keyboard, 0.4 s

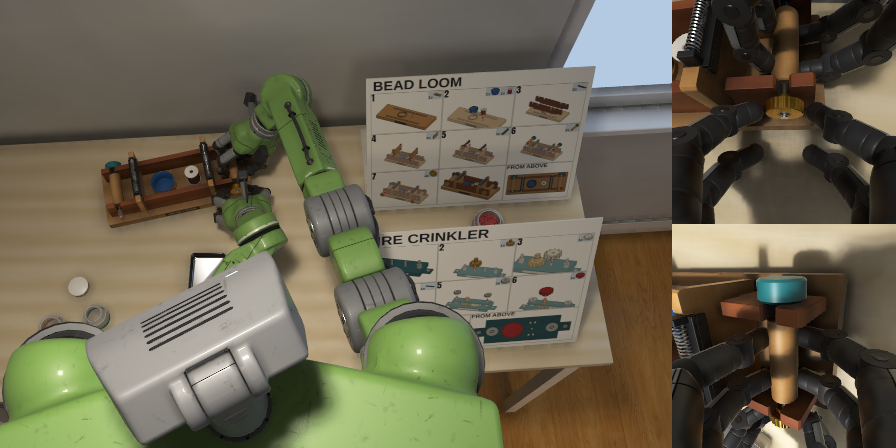R -212 1422 699, -49 87 -11, 84 50 21, 15, tips 18 -16 145, 18 16 146, -18 15 145, -18 -16 145. L -198 1433 627, -27 75 61, 96 16 23, 30, tips 19 23 146, 18 -23 147, -18 -23 146, -18 23 147. Base. Camera 1469, 0 93 37, 100 0 0

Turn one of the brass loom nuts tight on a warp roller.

R> x15 L> a1 f4 s1 i2 l9 x6 thumb 0 1 0 index 0 6 0 middle 0 4 0 ring 0 -7 0
